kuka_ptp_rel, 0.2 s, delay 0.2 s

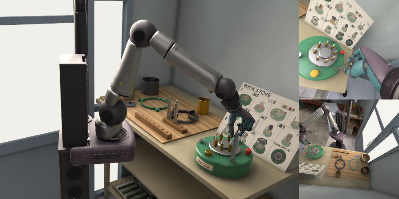R joints 33 19 2 98 37 42 -68, 530 -180 198, -2 -1 -100, 97 23 -2, 13, tips 15 27 124, 15 67 126, 7 44 74, -10 40 66, -21 39 60. Torso joints 616. Base. Camera -98 -1204 776, 23 90 -37, 97 -22 6

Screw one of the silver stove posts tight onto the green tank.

PTP_REL {A1 0.25, A2 7.09, A3 3.33, A4 -10.77, A5 -6.41, A6 15.30, A7 -13.51}
GRIP(13.1)
